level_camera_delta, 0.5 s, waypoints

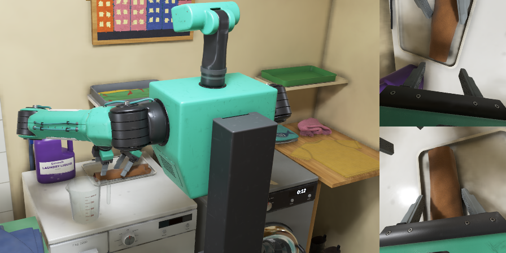R -265 959 1806, -48 81 -34, -48 9 87, 76. L -334 897 1719, -21 92 32, 43 38 -82, 70. Base. Camera 991, 2 38 93, 100 -5 0

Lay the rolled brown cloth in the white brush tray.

R499501501500500500494 L501500501501500501500 B500500500
